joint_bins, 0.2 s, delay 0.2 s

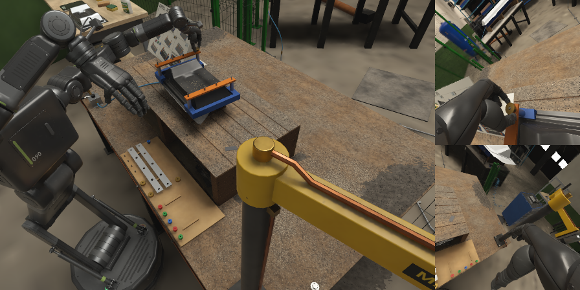R joints 130 3 -80 71 -90 101 -111, 431 71 639, 0 0 -100, 100 0 0, 96, tips 15 -12 123, 21 106 124, 4 106 125, -13 107 122, -28 104 102. L joints -3 92 19 57 55 -79 48, 292 836 395, 0 0 -100, -13 -99 0, 13, tips 16 -27 124, 15 -65 125, 6 -45 75, -10 -41 67, -22 -40 60. Torso joints 376. Base. Camera 885 -399 1090, -27 63 -73, 94 33 -5

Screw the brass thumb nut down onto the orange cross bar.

128 128 128 128 128 128 128 255 128 128 128 128 128 128 128 128 128 128 128 128 128 128 128 128 128 128 128 128 128 128 0 126 128 127 130 128 128 128 128 128 128 128 128 128 128 128 128 128 128 128
